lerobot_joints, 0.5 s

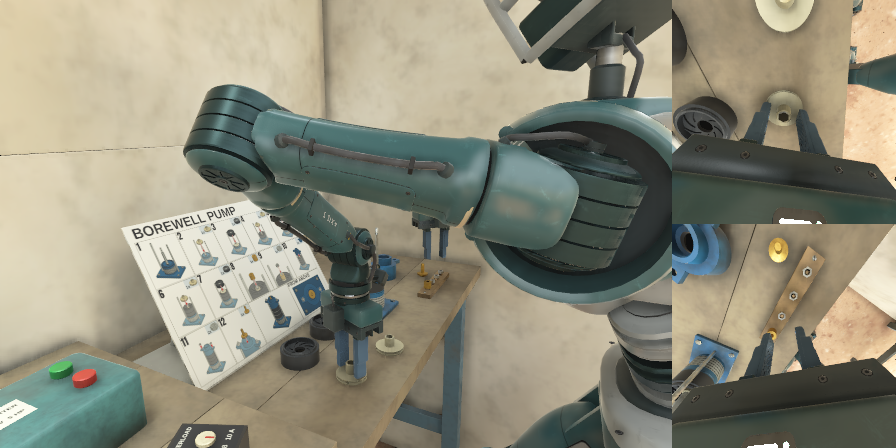R joints 81 81 -86 123 -95 87 -92, 355 -347 100, 1 -2 -100, -71 -71 1, 31. L joints 106 24 -129 118 -92 55 -22, 353 95 24, 1 0 -100, -92 38 0, 36. Torso joints 324. Base. Camera 37 639 410, 52 -83 -22, -85 -52 -3
{"right_j1.pos": 80.5, "right_j2.pos": 80.5, "right_j3.pos": -86.2, "right_j4.pos": 123.0, "right_j5.pos": -95.2, "right_j6.pos": 86.5, "right_j7.pos": -92.2, "right_grip.pos": 28, "left_j1.pos": 105.5, "left_j2.pos": 23.9, "left_j3.pos": -128.7, "left_j4.pos": 118.2, "left_j5.pos": -92.5, "left_j6.pos": 55.3, "left_j7.pos": -22.3, "left_grip.pos": 33, "t1.pos": 323.9, "forward.pos": 0.0, "left.pos": 0.0, "turn_left.pos": 0.0}

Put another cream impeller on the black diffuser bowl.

{"right_j1.pos": 80.5, "right_j2.pos": 80.5, "right_j3.pos": -86.2, "right_j4.pos": 123.0, "right_j5.pos": -95.2, "right_j6.pos": 86.5, "right_j7.pos": -92.2, "right_grip.pos": 28, "left_j1.pos": 105.5, "left_j2.pos": 23.9, "left_j3.pos": -128.6, "left_j4.pos": 118.1, "left_j5.pos": -92.4, "left_j6.pos": 55.4, "left_j7.pos": -22.4, "left_grip.pos": 0, "t1.pos": 323.9, "forward.pos": -0.2, "left.pos": 0.0, "turn_left.pos": 0.0}
